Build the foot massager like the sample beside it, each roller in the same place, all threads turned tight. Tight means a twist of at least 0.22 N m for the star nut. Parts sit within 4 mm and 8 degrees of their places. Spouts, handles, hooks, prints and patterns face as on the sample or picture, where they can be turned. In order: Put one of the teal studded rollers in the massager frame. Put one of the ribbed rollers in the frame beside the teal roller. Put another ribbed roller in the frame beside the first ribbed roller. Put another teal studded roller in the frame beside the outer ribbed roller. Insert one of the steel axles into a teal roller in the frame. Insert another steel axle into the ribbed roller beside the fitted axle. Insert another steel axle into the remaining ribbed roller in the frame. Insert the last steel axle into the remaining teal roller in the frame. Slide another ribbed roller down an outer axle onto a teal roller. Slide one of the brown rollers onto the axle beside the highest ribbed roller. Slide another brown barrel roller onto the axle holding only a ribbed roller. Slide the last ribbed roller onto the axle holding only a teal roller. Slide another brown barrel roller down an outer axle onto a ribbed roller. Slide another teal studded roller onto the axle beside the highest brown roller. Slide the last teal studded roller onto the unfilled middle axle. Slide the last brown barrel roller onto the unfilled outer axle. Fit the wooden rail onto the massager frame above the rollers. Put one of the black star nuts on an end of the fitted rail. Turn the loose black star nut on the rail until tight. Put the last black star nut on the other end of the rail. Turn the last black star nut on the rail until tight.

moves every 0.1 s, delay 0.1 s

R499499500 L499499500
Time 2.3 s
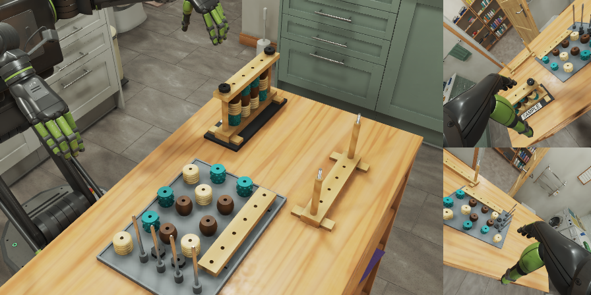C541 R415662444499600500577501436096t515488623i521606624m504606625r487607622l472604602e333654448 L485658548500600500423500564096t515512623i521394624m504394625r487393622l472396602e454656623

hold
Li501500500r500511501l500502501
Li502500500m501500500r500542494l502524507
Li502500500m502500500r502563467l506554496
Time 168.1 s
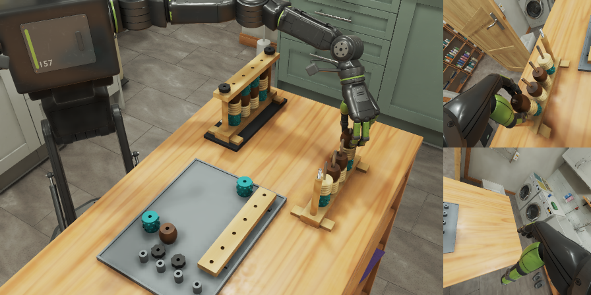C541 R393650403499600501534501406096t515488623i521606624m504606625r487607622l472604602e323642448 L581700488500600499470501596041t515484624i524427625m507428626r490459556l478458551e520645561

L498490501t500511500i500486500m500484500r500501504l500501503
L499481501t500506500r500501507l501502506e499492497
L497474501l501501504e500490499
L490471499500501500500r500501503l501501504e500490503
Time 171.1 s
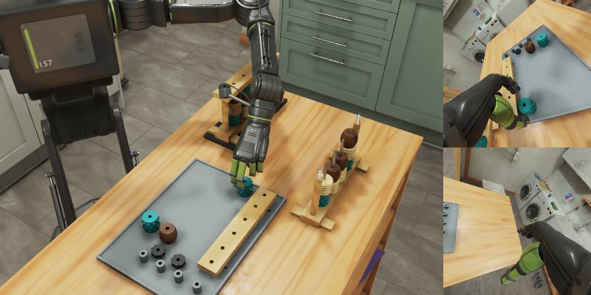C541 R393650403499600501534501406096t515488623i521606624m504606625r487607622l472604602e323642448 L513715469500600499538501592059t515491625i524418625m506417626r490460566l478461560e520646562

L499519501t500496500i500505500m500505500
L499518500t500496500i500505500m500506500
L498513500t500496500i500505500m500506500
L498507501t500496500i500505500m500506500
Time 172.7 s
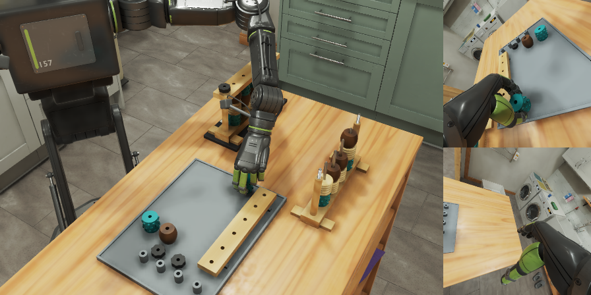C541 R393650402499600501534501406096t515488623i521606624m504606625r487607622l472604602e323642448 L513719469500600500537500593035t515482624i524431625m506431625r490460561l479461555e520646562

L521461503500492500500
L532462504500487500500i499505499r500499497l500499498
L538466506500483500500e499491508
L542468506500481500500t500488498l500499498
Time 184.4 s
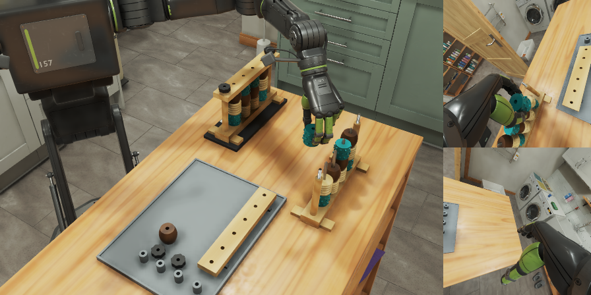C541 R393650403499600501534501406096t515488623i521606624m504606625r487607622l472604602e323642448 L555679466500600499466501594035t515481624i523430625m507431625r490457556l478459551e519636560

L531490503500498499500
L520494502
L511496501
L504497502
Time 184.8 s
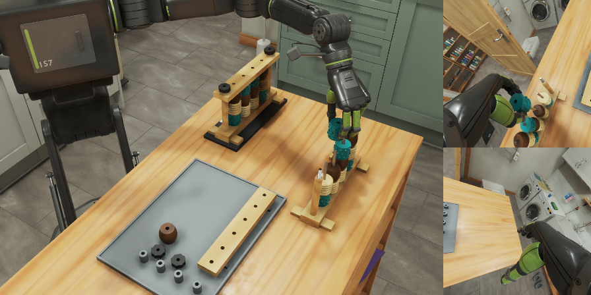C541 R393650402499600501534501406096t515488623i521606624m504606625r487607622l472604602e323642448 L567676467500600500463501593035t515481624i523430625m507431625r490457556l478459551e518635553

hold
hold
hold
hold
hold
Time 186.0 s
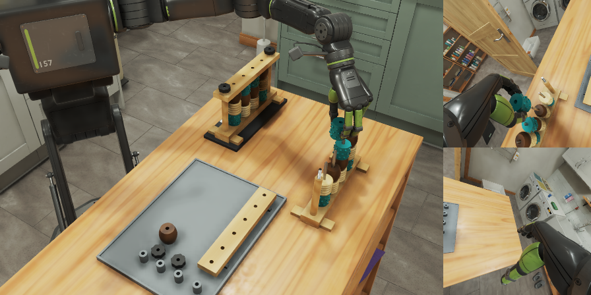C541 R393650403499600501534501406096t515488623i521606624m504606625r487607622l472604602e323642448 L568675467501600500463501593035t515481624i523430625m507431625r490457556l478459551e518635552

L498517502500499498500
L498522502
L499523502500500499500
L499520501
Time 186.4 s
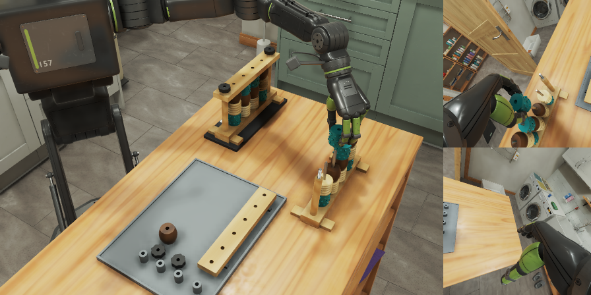C541 R393650403499600501534501406096t515488623i521606624m504606625r487607622l472604602e323642448 L568682467502600500463501593035t515481624i523430625m507431625r490457556l478459551e519637554

L498520500
L498523499e499506497
L498524500e500506495
L499522500e499507496
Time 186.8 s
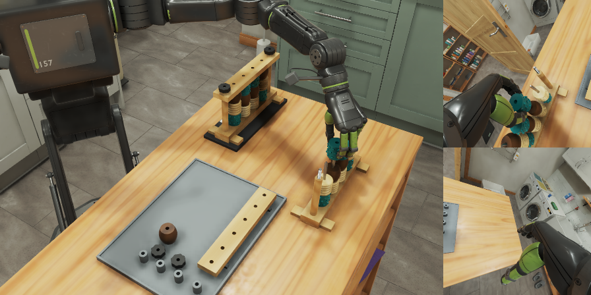C541 R393650403499600501534501406096t515488623i521606624m504606625r487607622l472604602e323642448 L568693467503600500462501593035t515481624i523430625m507431625r490457556l478459551e519640554

L499516500e499506496
L498510501e500504496
L498503501
hold
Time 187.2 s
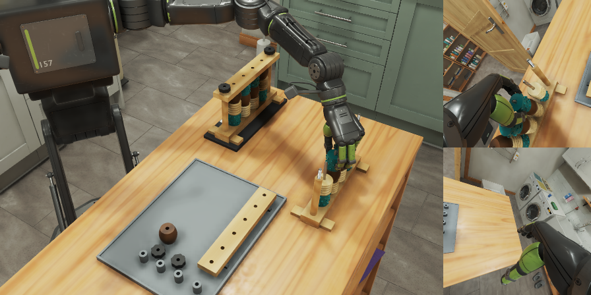C541 R393650403499600501534501406096t515488623i521606624m504606625r487607622l472604602e323642448 L568700466503600500463501593035t515481624i523430625m507431625r490457556l478459551e519642553

hold
L499498501500499499500t501493499i500503500m500503499
Lt500501500i500501500m500501500
Lt500502500i500498500m500498500
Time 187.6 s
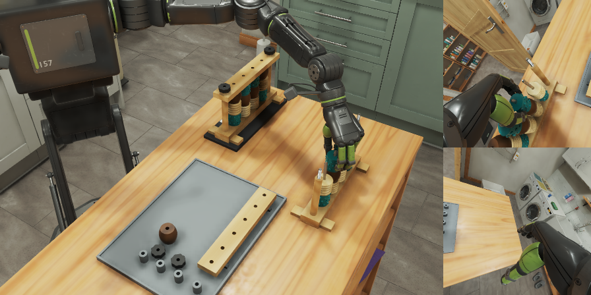C541 R393650403499600501534501406096t515488623i521606624m504606625r487607622l472604602e323642448 L568701466503600500462502592035t515481624i524430625m507431625r490457556l478459551e519642553

L498497501t500504500i500496500m500496500
L498494501t500509500i500488500m500487500r500501502l500501501
L498490501t500513500i500485500m500483500r500504503l500502505
L498482501t500508500m500487500r500501505
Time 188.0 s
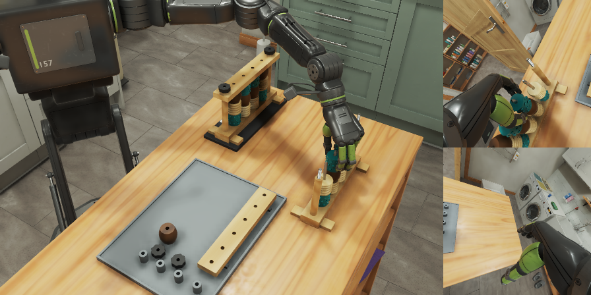C541 R393650403499600501534501406096t515488623i521606624m504606625r487607622l472604602e323642448 L568700466504600500462502592046t515486625i524424625m507425625r490457556l478459551e519642554

L497474500r500501504
L491469499r500499505l501500502
L482471497l501500502
L469477494500499501500r500500503
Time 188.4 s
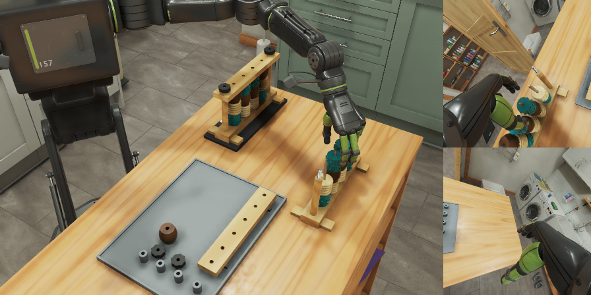C541 R393650403499600501534501406096t515488623i521606624m504606625r487607622l472604602e323642448 L567691466504600500462502592066t515494624i524413625m507413625r490459562l478461556e519639555

L459485492r500500502l500500502e499491508
L452494490500498500500e499491506
L448500488500497500500r500501501l500500502
L448506487500497501500r500501501
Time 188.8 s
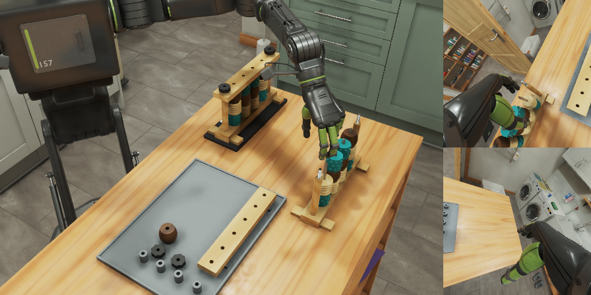C541 R393650403499600501534501406096t515488623i521606624m504606625r487607622l472604602e323642448 L551685462503600499460502592066t515494624i524413625m507412625r490459565l478461558e519636558

L448509486500497501500
L448511486500497501500
L449512486500496501500e497496481
L450513485500496501500e495493475
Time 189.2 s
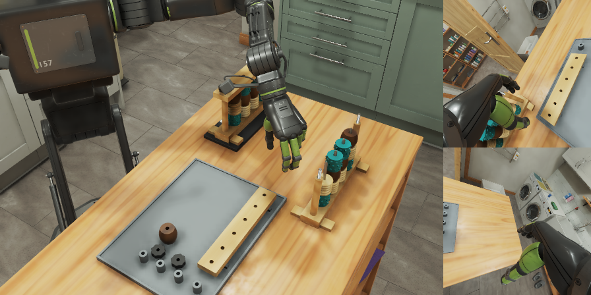C541 R393650402499600501534501406096t515488623i521606624m504606625r487607622l472604602e323642448 L529688456503600500456501590066t515494624i524413625m507412625r490460566l478461560e518635555

L450513485500497501500
L450515485500497501500
L451516484499497501500
L452516483499497501500e488499464
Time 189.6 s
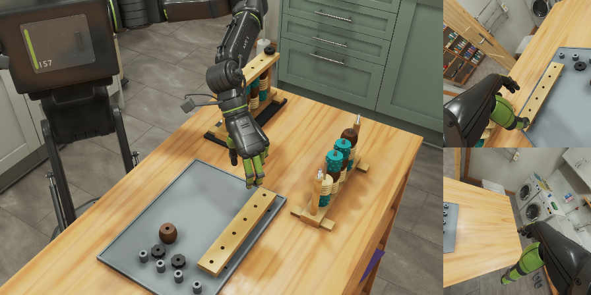C541 R393650403499600501534501406096t515488623i521606624m504606625r487607622l472604602e323642448 L509695449501600500451501587066t515494624i524413625m507412625r490460566l478461560e516633544

L452517483500496501500
L452518483500496501500
L453518483500497501500
L456517483500498500500e477507460
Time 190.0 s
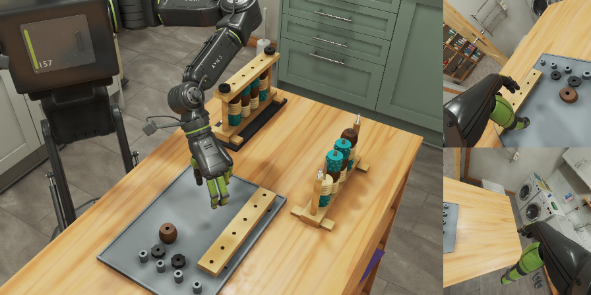C541 R393650402499600501534501406096t515488623i521606624m504606625r487607622l472604602e323642448 L488703441500600500447501585066t515494624i524413625m507412625r490460566l478461560e510634528

L459516484500498500500e476505464
L466514486
L474512489
L483506493
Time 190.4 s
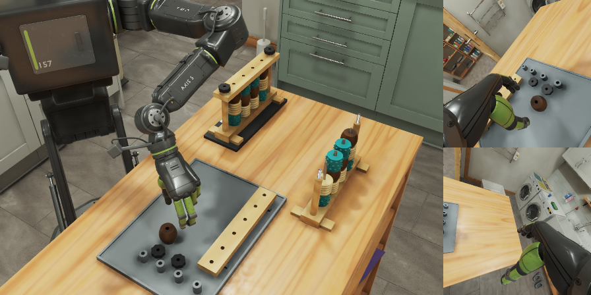C541 R392650402499600501534501406096t515488623i521606624m504606625r487607622l472604602e323642448 L471710434500600500445500583066t515494624i524413625m507412625r490460566l478461560e501637513

L490504497
L496501499
hold
hold
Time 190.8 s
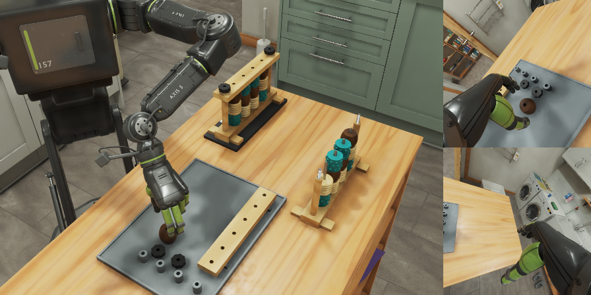C541 R392650402499600501534501406096t515488623i521606624m504606625r487607622l472604602e323642448 L466713431500600500445500583066t515494624i524413625m507412625r490460566l478461560e498639509

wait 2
L501499501
hold
L501499502
hold
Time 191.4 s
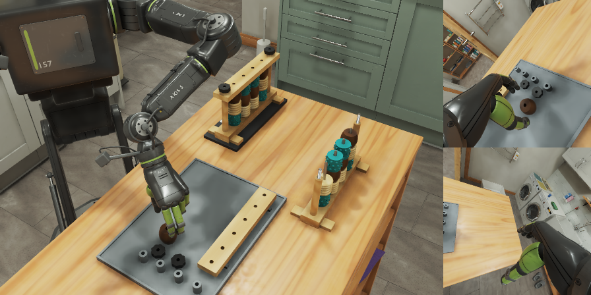C541 R392650402499600501534501406096t515488623i521606624m504606625r487607622l472604602e323642448 L466713431500600500445500583066t515494624i524413625m507412625r490460566l478461560e498639509

hold
hold
L500502500t500495500i500505500m500505500
L500505500
L500512501i500505500m500505500
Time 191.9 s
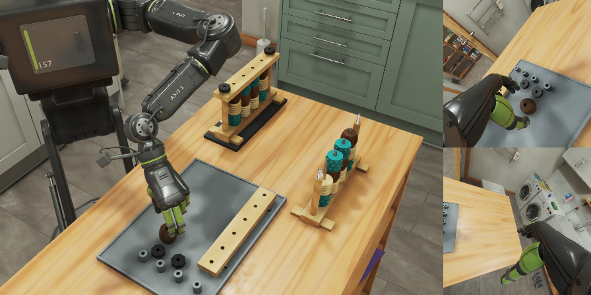C541 R392650402499600501534501406096t515488623i521606624m504606625r487607622l472604602e323642448 L467714431500600500445500583062t515492625i524416625m507415625r490460566l478461560e498639509

L500517501t500496500i500505500m500505500
L500519501t500496500i500505500m500505500e496509495
L500518501t500496500i500505500m500505500
L500513501t500496500i500505500m500505500
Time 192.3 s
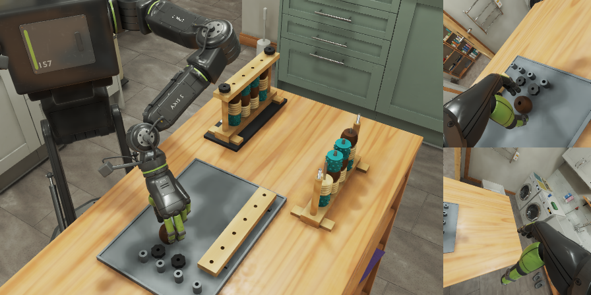C541 R392650402499600501535501406096t515488623i521606624m504606625r487607622l472604602e323642448 L467722431500600500445500583049t515486625i524423625m507422625r490460566l478461560e497643508

L499508501t500496500i500505500m500505500
Lt500496500i500505500m500505500
Lt500496500i500505500m500505500
Lt500496500i500505500m500505500
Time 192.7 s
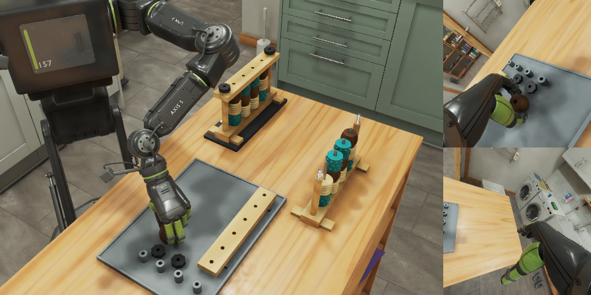C541 R392650402499600501534501406096t515488623i521606624m504606625r487607622l472604602e323642448 L467724431500600500445500583040t515482625i524428625m507428625r490460566l478461560e497645507

L500499501t500500499i500505500m500505500
Lt500497499i500501499m500501499
Lt501490499i499502499m500502499r500500498l501500499
L500498502500499500500t501484498i499504499m500503498r500500497l501500497
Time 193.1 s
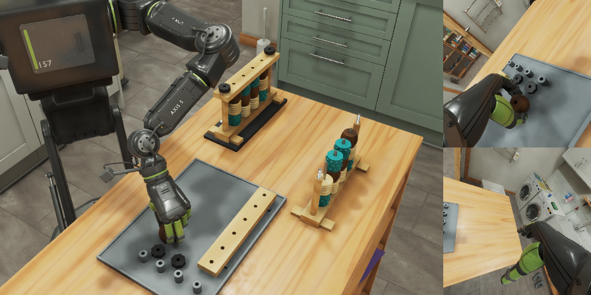C541 R392650402499600501534501406096t515488623i521606624m504606625r487607622l472604602e323642448 L467724431500600500445500583037t515483624i524431625m507430625r490460566l478461560e497645507

L500495502i499506499m499505498
L500490501499500500500i499508499m499507498r500500497l501500497
L502482501499501500500r500500497
L506475503500501500500l500500498
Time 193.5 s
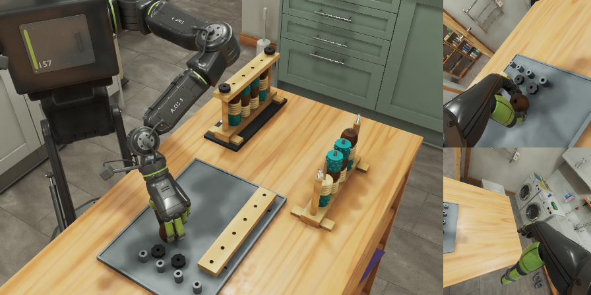C541 R392650402499600501534501406096t515488623i521606624m504606625r487607622l472604602e323642448 L467721431500600499444501583035t515480624i523430626m506430625r490460562l479461556e498643508

L516471506r500500497l500500498
L527469508500501500500e515481520
L536469510500502500500r500499497l500499498
L542471512500503500500
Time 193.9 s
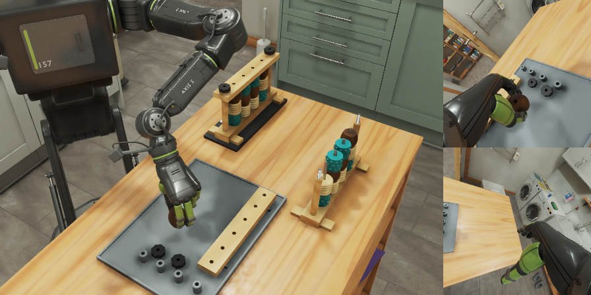C541 R392650402499600501534501406096t515488623i521606624m504606625r487607622l472604602e323642448 L475710433500600499446501584035t515480624i523430626m506430625r490460559l479461554e502638514

L544474513500503500500
L545477513500503500500r499499499l500499498
L546478513500503500500e514494529
L546478512500504500500e512494529
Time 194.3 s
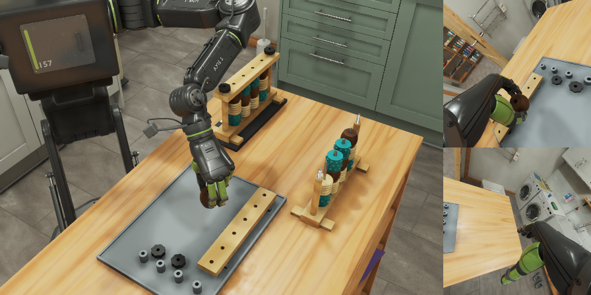C541 R393650403499600501534501406096t515488623i521606624m504606625r487607622l472604602e323642448 L494699439500600499449501586035t515480624i523430626m506430625r490459557l478459552e510634528

L546479512500504500500t500487497r500499499l500499500e510497526
L547481513500503500500e509501525
L547481513500503499500e507501521
L547482513500504499500e505500518
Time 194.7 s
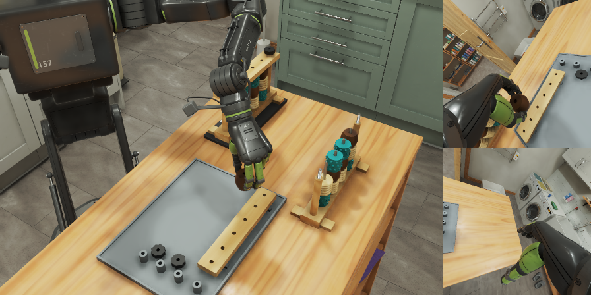C541 R393650403499600501534501406096t515488623i521606624m504606625r487607622l472604602e323642448 L517690445500600499454501589035t514480624i523430626m506430625r490458556l478458551e516632543

L547481513500504500500
L547482513500503500500
L546482513500503499500
L546483513500503499500
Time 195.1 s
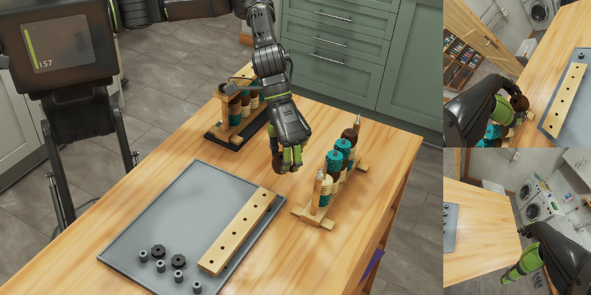C541 R393650403499600501534501406096t515488623i521606624m504606625r487607622l472604602e323642448 L538683450500600499459501591035t514480624i523430626m506430625r490458556l478458551e517633549

L544483512500503499500
L541485511
L533487509500502500500
L525489507
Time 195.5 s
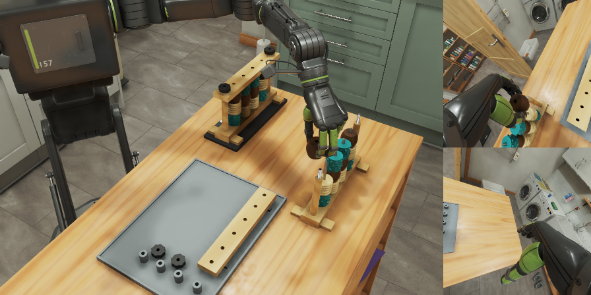C541 R393650403499600501534501406096t515488623i521606624m504606625r487607622l472604602e323642448 L554678455500600499462501592035t514480624i523430626m506430625r490458556l478458551e517634548

L516492505
L510494504
hold
L500498501500500499500
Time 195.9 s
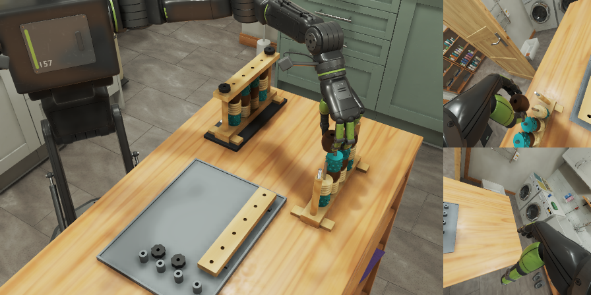C541 R393650402499600501534501406096t515488623i521606624m504606625r487607622l472604602e323642448 L561675456499600499463501593035t514480624i523430626m506430625r490458556l478458551e517634546

hold
hold
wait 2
L497498501e499497498
L496498501e499496499
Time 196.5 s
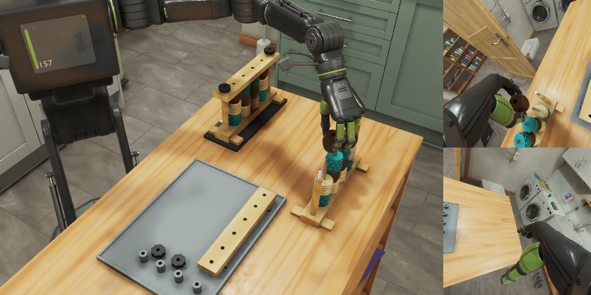C541 R393650403499600501534501406096t515488623i521606624m504606625r487607622l472604602e323642448 L561676456500600499463501593035t514480624i523430626m506430625r490458556l478458551e517634546

hold
hold
hold
L498502501
L497507502500500501500
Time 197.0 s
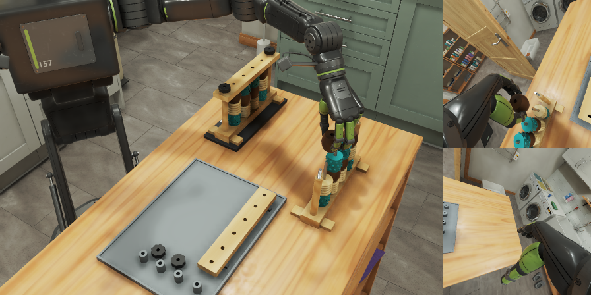C541 R393650403499600501534501406096t515488623i521606624m504606625r487607622l472604602e323642448 L561676456500600499463501593035t514480624i523430626m506430625r490458556l478458551e517634546

L496516503
L496522503499500501500
L498522502
L498520501
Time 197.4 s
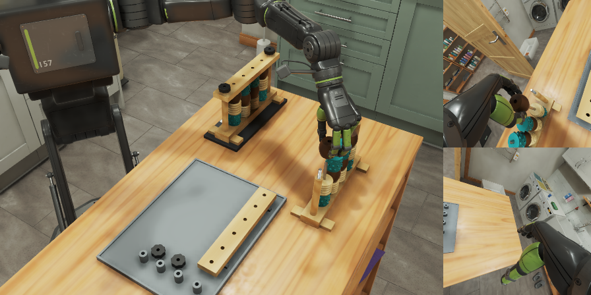C541 R393650403499600501534501406096t515488623i521606624m504606625r487607622l472604602e323642448 L560684457499600498463501593035t514480624i523430626m506430625r490458556l478458551e518637548

L499521501
L499523500
L500523499
L500522499
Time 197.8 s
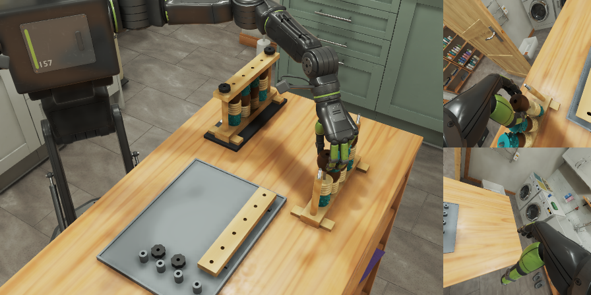C541 R393650403499600501534501406096t515488623i521606624m504606625r487607622l472604602e323642448 L560692457499600498463501593035t514480624i523430626m506430625r490458556l478458551e518640548

L499516500
L498510501
L498503501
Lt501487498i499508498m501506499r500499499
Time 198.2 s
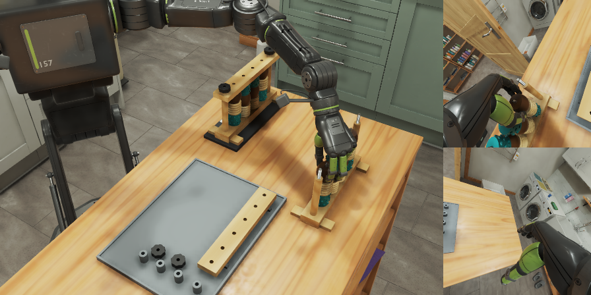C541 R393650403499600501534501406096t515488623i521606624m504606625r487607622l472604602e323642448 L560700456499600498463501593035t514480624i523430626m506430625r490458556l478458551e518643547

hold
hold
L498498500500499500500t501488498i499507498m500505498
Lt500494499i500503499m500502499
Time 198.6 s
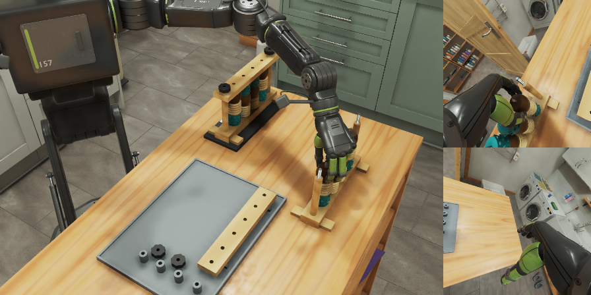C541 R393650403499600501534501406096t515488623i521606624m504606625r487607622l472604602e323642448 L560700456499600498463501593035t514481624i523431625m507430626r490457556l478458551e518643546

Lt500501500i500499500m500499500
L499497501t500503500i500497500m500497500
L499494501500501500500t500504500i500495500m500495500
L498490501t500512500i500485500m500486500r500501502l500501501e499495497
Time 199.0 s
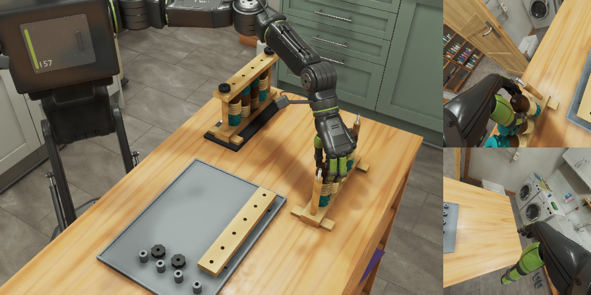C541 R393650403499600501534501406096t515488623i521606624m504606625r487607622l472604602e323642448 L560700456498600498462501592039t514483624i524429625m507429626r490457556l478458551e518643546

L498483501t501517500i500480500m500480500r500502506l501502505e499491497
L497478500t501513500r500501504l500501503
L494478494500499499500t501506500r500503504l501501505
L488481487500498499500r500501505l501501504
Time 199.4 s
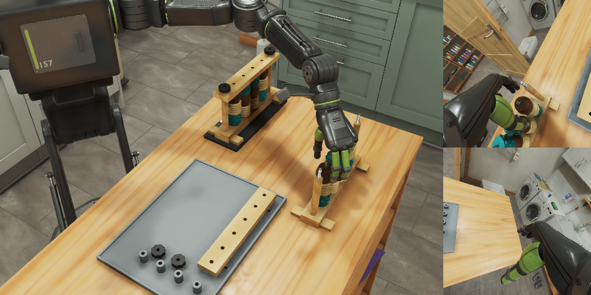C541 R393650403499600501534501406096t515488623i521606624m504606625r487607622l472604602e323642448 L560694456498600498463501593073t515498624i524410626m507410626r490459560l478460555e518640546

L479488478500494500500
L470494473500490500500r500499503l500500502
L461503472501487500500l500500501
L456510474501484500500r500500501e490489477
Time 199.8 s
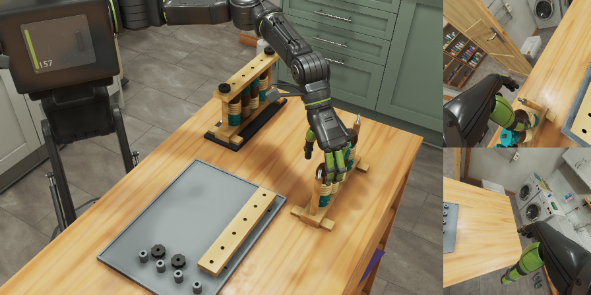C541 R393650403499600501534501406096t515488623i521606624m504606625r487607622l472604602e323642448 L553690447499600498455501589077t515499624i524408625m507407625r490460565l479461559e516637541

L454517479500483500500
L454522484500482499500
L455527490501482500500
L456528493500483500500
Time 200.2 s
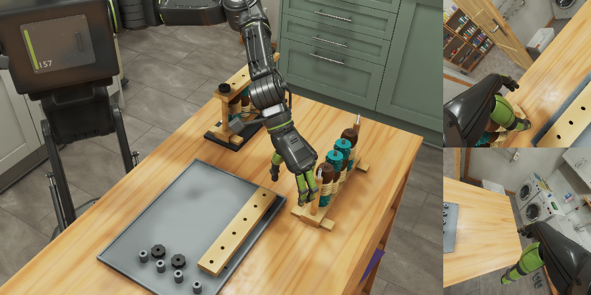C541 R393650402499600501534501406096t515488623i521606624m504606625r487607622l472604602e323642448 L534697437500600499435500576077t515499624i524408625m507407625r490460566l479461559e512633532

L458528496500484500500
L462528499500486500500e486505474
L468524501500490500500
L475519502500494500500
